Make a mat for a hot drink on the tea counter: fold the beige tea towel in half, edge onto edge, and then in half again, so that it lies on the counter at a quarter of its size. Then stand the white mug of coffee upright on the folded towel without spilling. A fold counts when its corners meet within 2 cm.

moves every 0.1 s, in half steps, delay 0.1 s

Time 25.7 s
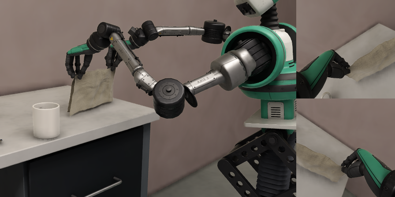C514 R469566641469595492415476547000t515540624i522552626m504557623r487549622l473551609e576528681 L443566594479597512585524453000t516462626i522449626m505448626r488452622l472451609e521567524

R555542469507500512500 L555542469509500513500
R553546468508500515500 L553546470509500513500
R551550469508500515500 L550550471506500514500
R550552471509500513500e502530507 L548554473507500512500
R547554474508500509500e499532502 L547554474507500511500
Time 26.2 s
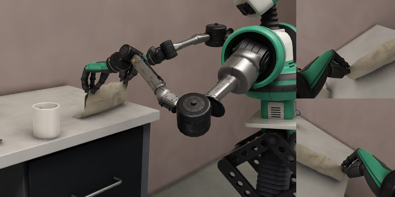C514 R483578633456590498420461545000t515540624i522552626m504557623r487549622l473551609e580532687 L457578586466592519581539455000t516462626i522449626m505448626r488452622l472451609e538573503

R543556475508500509500 L545556476505500510500
R540554477508502507500 L542558477503500509500
R536550477507502506500 L537556480502500507500
R530542482505500506500e491512487 L530546482503500505500
R525534487505500504500e488494484 L523536486503500503500
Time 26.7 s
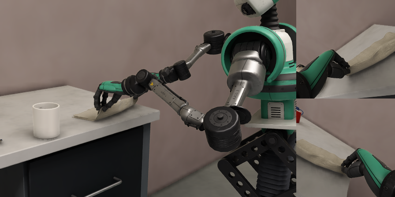C514 R494593627449586505423452543000t515540624i522552626m504557623r487549622l473551609e578540686 L468592580458588524577548458000t516462626i522449626m505448626r488452622l472451609e559580493

R517524491e488484484 L518526489501500502500
R509514492502500501500e491488487 L510514495
R502504499
hold
hold
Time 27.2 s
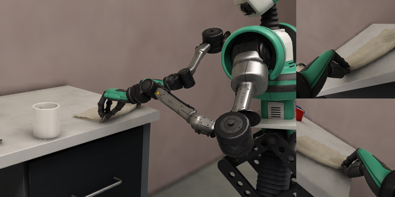C514 R496596626448585507424450542000t515540624i522552626m504557623r487549622l473551609e577538683 L471596578457587524576550458000t516462626i522449626m505448626r488452622l472451609e564582492

R502498501i497480491 L502500499t503466484
R502498499t502517492i498490495m500502500r500507501l498506501 L505500497t502477491i498508497m500501498r499494501l499494501
R507498498t501495499i499509500m500511502r500516501l498517501 L507498498t500501497i499490500m499487500r499479502l498484502
R509498497t500479501i500522500m500514502r500525500l500524500 L507498496t499518499i499478500m499481501r499472501l499478501
R509498497t501476502i500522500m500515502 L508498494t500523499i500479499m500484499r500482499l501479499
R509498497t500481501i500517499r501511499 L510498495i500485499m500487500r501493498
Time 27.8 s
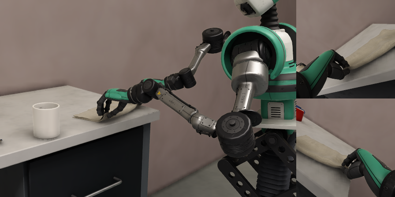C514 R497596626448585507424450542012t515535623i521559626m504566625r487564622l471566611e577538684 L472596578457587524576549458009t515463624i521441626m504438626r486435624l470436611e565582492

R509498497t500493499i500506499r500505500l501505499 L509498497t500508500i500493499r501496498l502493499
R511494499m500501500r500502500 L507494496t500501500i500497500
R510478507495504496500 L503478497497500495500r500497500
R511458520488506492500 L499458502495500488500
R513440533481506486500t500500501 L495436509491500483500
